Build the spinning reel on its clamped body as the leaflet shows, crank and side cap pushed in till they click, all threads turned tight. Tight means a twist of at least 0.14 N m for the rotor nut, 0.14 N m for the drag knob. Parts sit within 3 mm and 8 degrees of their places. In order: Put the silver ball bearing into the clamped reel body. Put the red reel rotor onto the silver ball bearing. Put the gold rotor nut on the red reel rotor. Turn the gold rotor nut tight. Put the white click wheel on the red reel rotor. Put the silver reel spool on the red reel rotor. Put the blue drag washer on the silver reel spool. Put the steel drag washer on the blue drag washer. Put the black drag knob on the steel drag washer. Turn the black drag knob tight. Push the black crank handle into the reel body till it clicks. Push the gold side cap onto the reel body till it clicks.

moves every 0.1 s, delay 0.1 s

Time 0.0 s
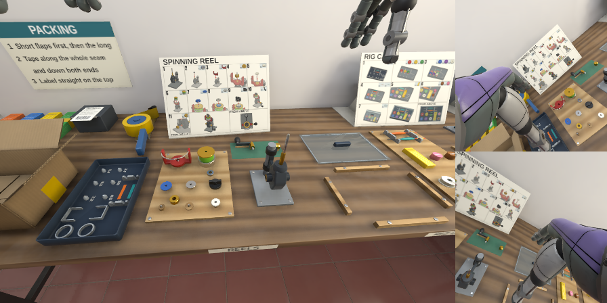C540 R555513327500600500507500600096t515488623i521606624m504606625r487607622e604503262 L454500310500600500493500400096t515512623i521394624m504394625r487393622e396498266 E504540

hold
R500497500 L500497500e502500504
R500490499e498499505 L500490499e505500511
R500482499e497496508 L500483499e507496514
R500477500501500500500e495489507 L500477499501500500500e507487509
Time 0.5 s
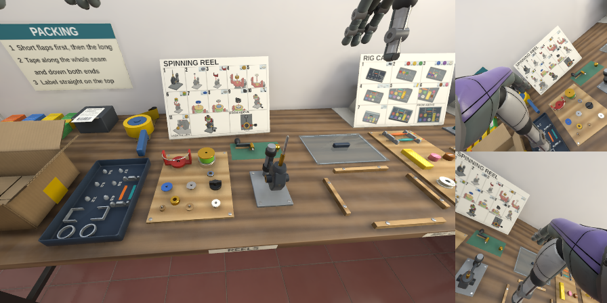C540 R555513327500600500507500600096t515488623i521606624m504606625r487607622e604505263 L454499310500600500493500400096t515512623i521394624m504394625r487393622e397501269 E504540

R500474500e494485505 L500474499e505481503
R500476499e495484503 L500477499e503480500
R500479499e496483502 L500480500e502480499
R500481500e497483501 L500480501e501480499
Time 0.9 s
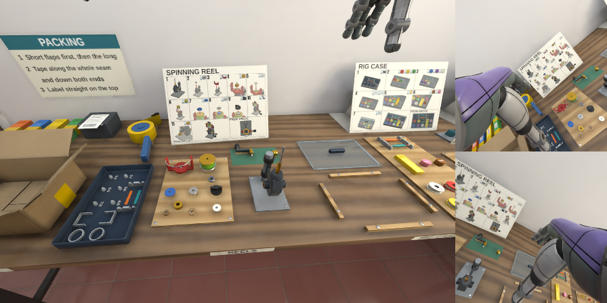C540 R555510329500600501507499600096t515488623i521606624m504606625r487607622e602508268 L454497311500600501493501400096t515512623i521394624m504394625r487393622e400502273 E504540

R500479501e497482501 L500479500e501479498
R500481501e497483500 L500481500e501481498
R500487501499500500500e498486500 L500486502499500500500e500485499
Re500494501 Le498492499
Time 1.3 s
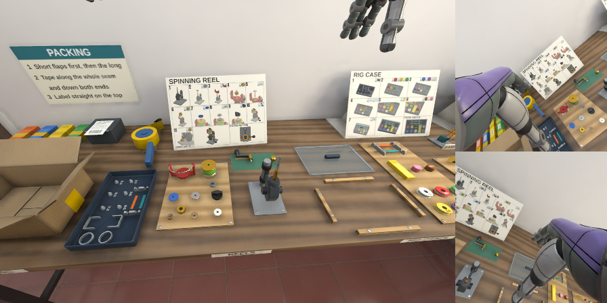C540 R555512332500600500507500600096t515488623i521606624m504606625r487607622e601509271 L454498314500600500493500400096t515512623i521394624m504394625r487393622e401502275 E504540

R500501502 L500501502
R500502501
hold
hold
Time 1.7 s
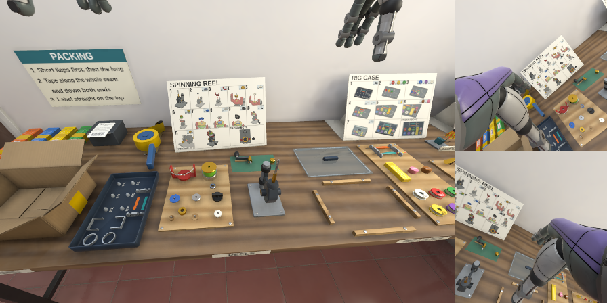C540 R555514333500600500507500600096t515488623i521606624m504606625r487607622e601511271 L454500315500600500493500400096t515512623i521394624m504394625r487393622e400503275 E504540

hold
B502497502
B506491507
B512483512
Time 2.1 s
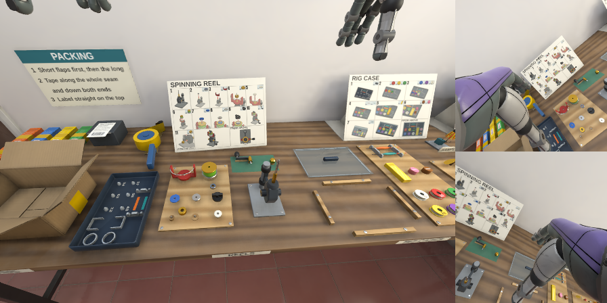C540 R555514333500600500507500600096t515488623i521606624m504606625r487607622e601511271 L454500315500600500493500400096t515512623i521394624m504394625r487393622e400503275 E504540

B516476517
B520472521
B522469523
B522469523
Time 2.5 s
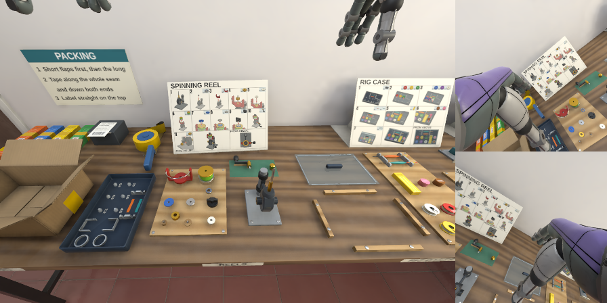C540 R555514333500600500507500600096t515488623i521606624m504606625r487607622e599511269 L454500315500600500493500400096t515512623i521394624m504394625r487393622e399503275 E504540

B521469523
B519472521
B516478516
B511484512
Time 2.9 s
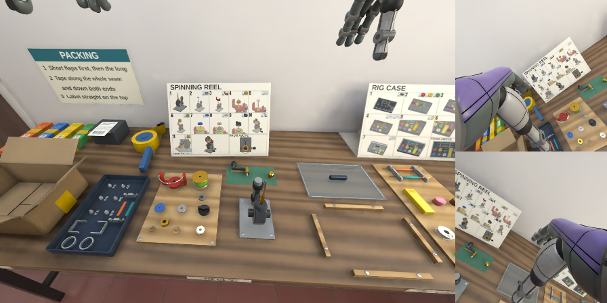C540 R555514333500600500507500600096t515488623i521606624m504606625r487607622e599511270 L454500315500600500493500400096t515512623i521394624m504394625r487393622e399503274 E504540

B505492506
L498499498
hold
hold
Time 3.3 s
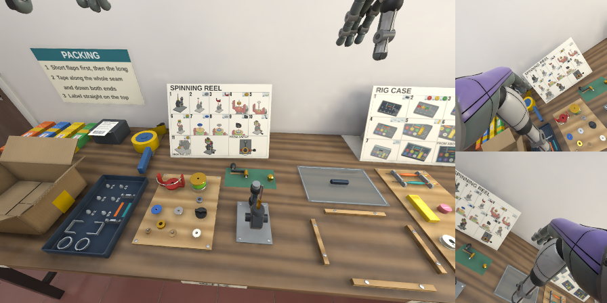C540 R555514333500600500507500600096t515488623i521606624m504606625r487607622e601511271 L454500315500600500493500400096t515512623i521394624m504394625r487393622e400503275 E504540

hold
hold
hold
hold
